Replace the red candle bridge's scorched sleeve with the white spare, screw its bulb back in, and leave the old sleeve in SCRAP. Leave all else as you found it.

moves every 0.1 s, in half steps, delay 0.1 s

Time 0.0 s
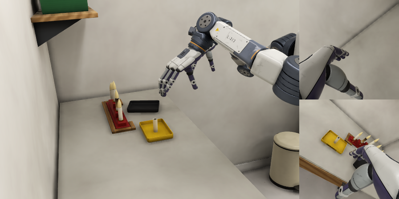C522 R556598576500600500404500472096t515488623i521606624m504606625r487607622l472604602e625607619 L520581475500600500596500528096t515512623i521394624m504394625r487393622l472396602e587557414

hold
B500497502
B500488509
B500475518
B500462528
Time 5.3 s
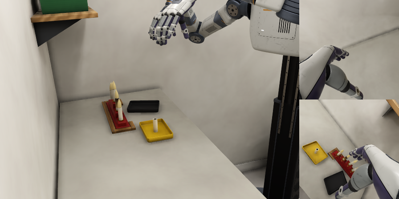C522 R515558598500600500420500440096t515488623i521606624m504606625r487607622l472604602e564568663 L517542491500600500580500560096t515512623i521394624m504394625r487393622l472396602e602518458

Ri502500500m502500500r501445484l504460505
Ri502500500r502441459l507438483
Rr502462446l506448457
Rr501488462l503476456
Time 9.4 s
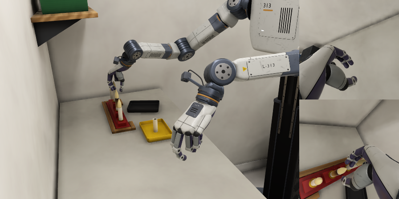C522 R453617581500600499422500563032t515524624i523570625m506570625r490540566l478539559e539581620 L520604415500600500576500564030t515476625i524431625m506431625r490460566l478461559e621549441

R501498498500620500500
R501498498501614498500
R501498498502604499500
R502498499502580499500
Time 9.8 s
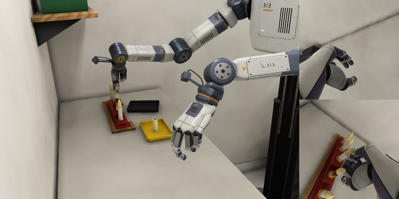C522 R453617581500600499490501599032t515524624i523570625m506570625r490540566l478539559e532577595 L520604415500600500576500564030t515476625i524431625m506431625r490460566l478461559e621549441

R502498499502546499500
R502498501
hold
hold
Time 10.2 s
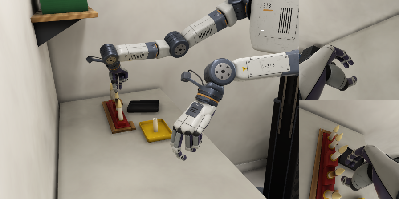C522 R453616581500600500518500598032t515524624i523570625m506570625r490540566l478539559e527567584 L520604415500600500576500564030t515476625i524431625m506431625r490460566l478461559e621549441

R494522500t500505500i500495500m500495500
R489540503t500512500i500488500m500488500
R491546502i500488500m500488500
R496534501t501506499i500497499m500498499
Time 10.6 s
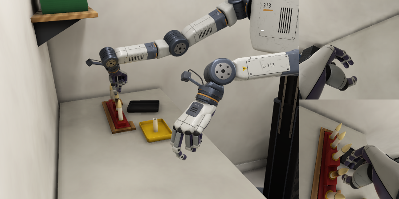C522 R452621582500600500518500598017t515531624i523563626m506563625r490540566l478539559e526565582 L520604415500600500576500564030t515476625i524431625m506431625r490460566l478461559e621549441

R500520500t502513496i499495498m499496498r500501498l501500498 L500500500
Rt503521492i499491496m499492496r500500497
Rt502522492i498489497m499490496l501500497
Rt502522492i498489496m500491496r500500497
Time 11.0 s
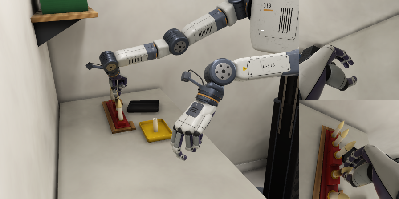C522 R452624581500600500518500598010t515535624i524560625m506559624r490540563l479539557e526563580 L520604415500600500576500564030t515476625i524431625m506431625r490460566l478461559e621549441

Rr500500497l501500498
R499504502500498500500r500500497l500500498
R499504502500484500500r500500497l500500498
R499504502500468500500
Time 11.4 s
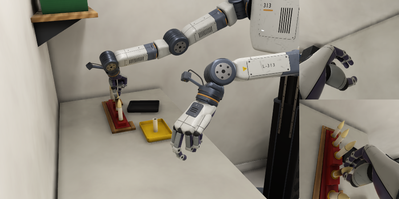C522 R452624581500600500517500599010t515535624i523560625m506559624r490540560l479540555e526563580 L520604415500600500576500564030t515476625i524431625m506431625r490460566l478461559e621549441

R499504504500448500500r500501497l500501498e529572563
R499504504500434500500
R497504503500414500500t499521492i498488496l500501498
R498504501500398500500
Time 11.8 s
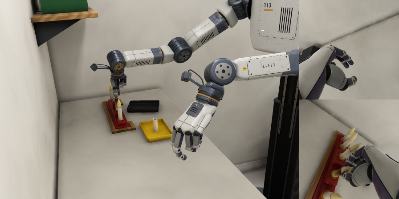C522 R452624581500600500481500598009t519535624i523562625m506558624r490541557l479540552e531575591 L520603415500600500576500564030t515476625i524431625m506431625r490460566l478461559e621549441

R500504500500388500500t494521491i498486495m500495497r499501499l500501499e539540624
R500504500500386500500
R500504500500386500500t492520492m500495498r499501499l500501499
R501504498501386498500
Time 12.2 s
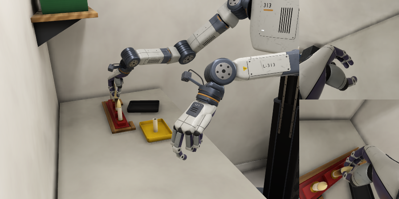C522 R452624582499600500415499553010t514535624i523560625m506560624r490542556l478542551e540583618 L520603415500600500576500564030t515476625i524431625m506431625r490460566l478461559e621549441

R500504500501388498500t499520492i498489496m500491496r500501499
R502504501498388499500e511458590
R502504501498392499500t504520492m500489495r500501500
R502504501498398499500
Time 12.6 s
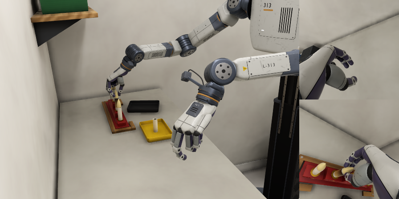C522 R452624581500600500401500490009t511536623i523559625m506561625r490542556l478542551e543579632 L520603415500600500576500564030t515476625i524431625m506431625r490460566l478461559e621549441

R501504498498402499500e486458529
R501504498500406500500
R501504498500408500500
R500504500500408500500
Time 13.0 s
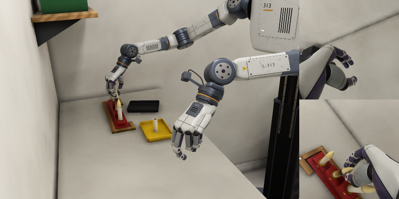C522 R452624582500600501427501432009t511535623i523559624m506560624r490543556l478542551e540571638 L520604415500600500576500564030t515476625i524431625m506431625r490460566l478461559e621549441

R501504498498408499500t505521492m500490496
R501504498498414499500
R501504496500422500500
R501506496501428498500
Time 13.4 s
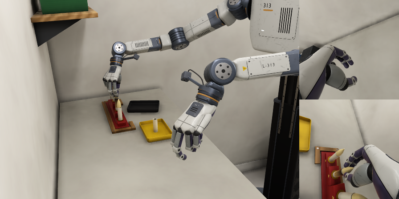C522 R452624582499600500482500402010t512535624i523559624m506560624r490543556l478542551e531567624 L520603415500600500576500564030t515476625i524431625m506431625r490460566l478461559e621549441

R501504496501442498500
R503504495
R503504495500488500500
hold
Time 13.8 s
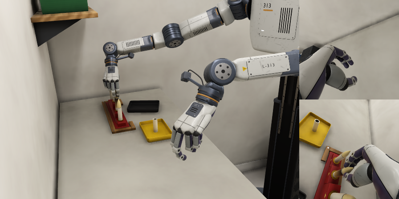C522 R452624582500600500507500400010t512535624i523559624m506560624r490543556l478542551e525562613 L520604415500600500576500564030t515476625i524431625m506431625r490460566l478461559e621549441

R502504499t505522492
Rt504516494i499493497m500493497
Rt501506498i500498499m500497499
Rt500499500i500501500m500501500
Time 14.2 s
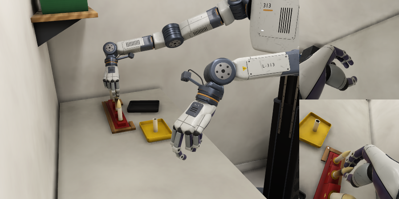C522 R452624582499600499507499400010t513535624i523559624m506560624r490543556l478542551e525562613 L520603415500600500576500564030t515476625i524431625m506431625r490460566l478461559e621549441

R502504499501504498500t500497500i500503500m500503500
R502504499501512498500i500503500m500504500
R500504500500536500500
R499502502502562501500i499500500m500501500
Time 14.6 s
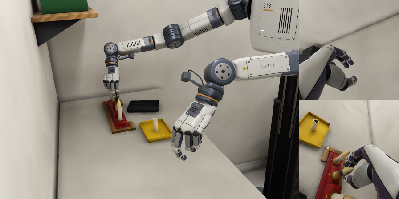C522 R452625581500600500502500400017t512531624i524562624m506563624r490543556l478542551e526563614 L520604415500600500576500564030t515476625i524431625m506431625r490460566l478461559e621549441

R501500502500580500500i500499500m500499500
R502498501499592502500t501499500i500500501m500499500r500499501l500499501
R503498497498596501500e552528568
R502498494498598501500e552548530
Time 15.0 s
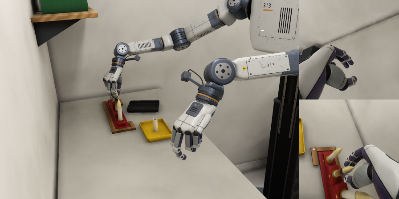C522 R452625582500600501449501414017t513531624i524563625m506563624r490542556l478541551e536570631 L520603415500600500576500564030t515476625i524431625m506431625r490460566l478461559e621549441

R499500496498600499500i500499499r500500501e545558502
R498500499500604500500
R498500501500604500500
R498500499500608500500l501500501
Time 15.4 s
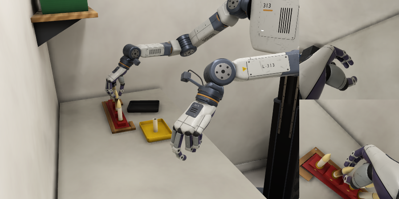C522 R452624581500600500406500465018t513530624i524562624m506563624r490542557l478541552e544579634 L520604415500600500576500564030t515476625i524431625m506431625r490460566l478461559e621549441

R500502500502610501500
R498500499502610501500
R499502498502612499500
R499502498501612498500r500500501
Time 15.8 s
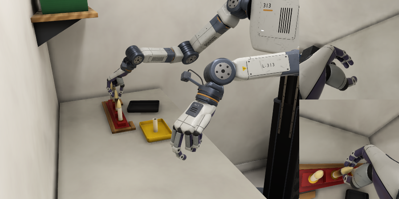C522 R451624582499600499411500545018t513530624i524562624m506563624r490542558l478541552e543587617 L520604415500600500576500564030t515476625i524431625m506431625r490460566l478461559e621549441

R501502496502612499500i500501500m500501500r500500502l500500501
R501500498502612499500
R501498498501610496500
R501498498501594496500
